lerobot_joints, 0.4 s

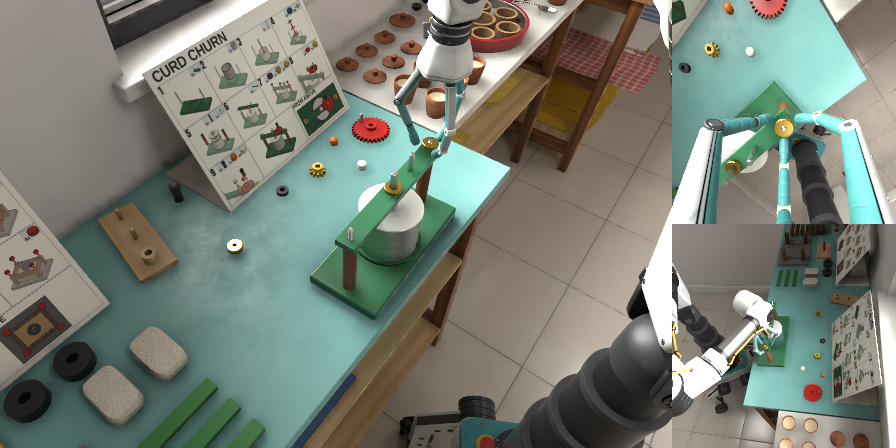R joints 65 96 -68 129 -91 85 43, 299 -372 971, 0 0 -100, -98 18 0, 38, tips 0 -25 199, 22 12 200, -22 13 200. Torso joints 392. Base. Camera 370 333 1556, 9 -64 -76, -99 -14 0
{"j1.pos": 64.6, "j2.pos": 96.0, "j3.pos": -68.1, "j4.pos": 128.7, "j5.pos": -91.0, "j6.pos": 85.1, "j7.pos": 43.4, "grip.pos": 22, "thumb_x.pos": 0.0, "thumb_y.pos": -24.9, "thumb_z.pos": 199.3, "index_x.pos": 21.8, "index_y.pos": 12.4, "index_z.pos": 199.7, "middle_x.pos": -22.0, "middle_y.pos": 13.1, "middle_z.pos": 199.7, "t1.pos": 391.9, "forward.pos": 0.0, "left.pos": 0.0, "turn_left.pos": 0.0}

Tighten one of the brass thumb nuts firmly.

{"j1.pos": 65.3, "j2.pos": 96.0, "j3.pos": -68.6, "j4.pos": 128.8, "j5.pos": -90.9, "j6.pos": 85.4, "j7.pos": -15.0, "grip.pos": 21, "thumb_x.pos": 0.0, "thumb_y.pos": -25.1, "thumb_z.pos": 199.3, "index_x.pos": 21.7, "index_y.pos": 12.3, "index_z.pos": 199.7, "middle_x.pos": -21.9, "middle_y.pos": 13.3, "middle_z.pos": 199.7, "t1.pos": 390.7, "forward.pos": -0.1, "left.pos": -0.1, "turn_left.pos": 0.0}
